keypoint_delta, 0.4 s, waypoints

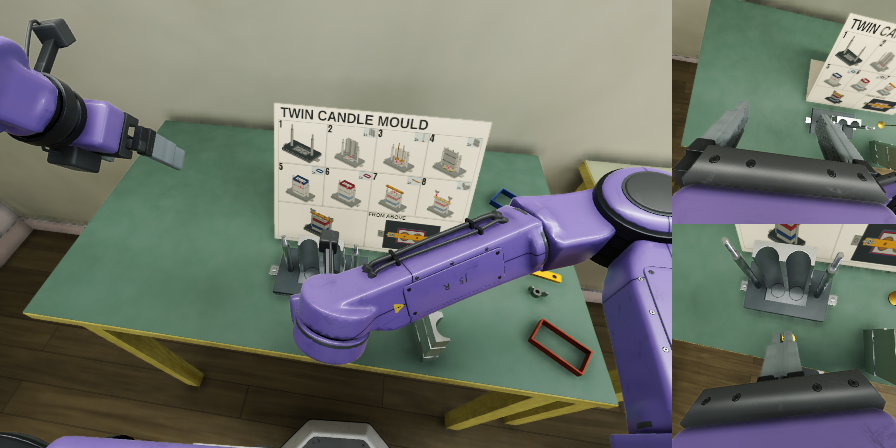R -22 514 219, -10 89 45, 98 0 21, 2. L -274 310 352, 9 85 52, 99 0 -16, 94. Base. Camera 1494, 0 80 60, 100 0 0

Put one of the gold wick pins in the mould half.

R488468538503500501494500499 L500500500 B500500500
